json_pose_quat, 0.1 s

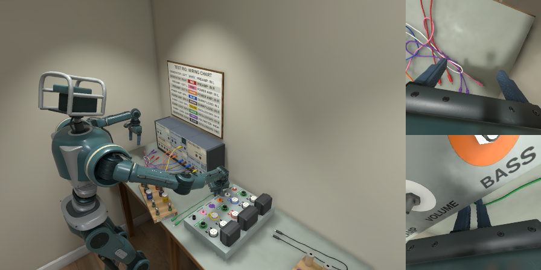R 591 -310 815, 14 31 -94, -92 40 0, 13. L 460 394 958, -20 -1 -98, -2 100 0, 98. Base. Camera -243 -1115 1779, 60 66 -44, 73 -68 -2
{"right": {"position": [0.591, -0.310, 0.815], "rotation": [0.144, -0.540, 0.824, 0.095], "gripper": 0.013}, "left": {"position": [0.460, 0.394, 0.958], "rotation": [0.103, 0.010, -0.995, 0.002], "gripper": 0.098}, "base": [0.000, 0.000, 0.000]}

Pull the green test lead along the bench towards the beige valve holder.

{"right": {"position": [0.590, -0.310, 0.810], "rotation": [0.143, -0.541, 0.824, 0.095], "gripper": 0.000}, "left": {"rotation": [0.104, 0.010, -0.995, 0.002]}}
